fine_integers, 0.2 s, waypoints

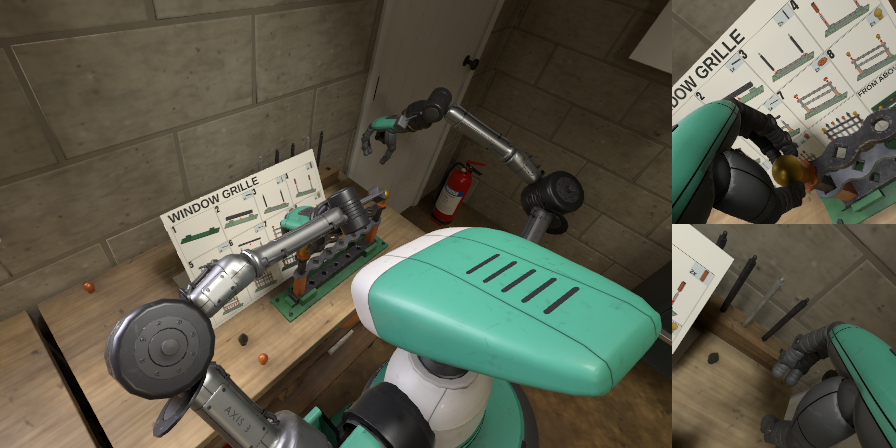R 523 -385 274, 2 2 -100, 100 1 2, 35, tips 15 22 124, 24 72 125, 6 72 125, -10 40 66, -21 39 59. L 435 -55 223, -1 1 -100, -100 6 1, 20, tips 16 -30 124, 23 -65 125, 6 -65 125, -10 -40 61, -21 -40 55. Base. Camera 98 322 815, 41 -57 -71, -71 -69 15
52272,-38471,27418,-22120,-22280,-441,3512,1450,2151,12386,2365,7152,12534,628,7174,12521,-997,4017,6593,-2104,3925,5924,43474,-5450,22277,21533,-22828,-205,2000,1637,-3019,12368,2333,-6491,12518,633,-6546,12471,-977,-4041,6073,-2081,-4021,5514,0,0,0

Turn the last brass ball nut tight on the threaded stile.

52245,-38492,27406,-22129,-22284,-434,3571,1398,2128,12389,2385,7148,12575,630,7140,12526,-1004,4037,6598,-2152,3955,5892,43552,-5445,22539,15689,-27120,-144,536,1634,-4960,11720,2168,-5393,12186,577,-5536,12084,-982,-4036,5898,-2089,-4017,5316,3,2,0
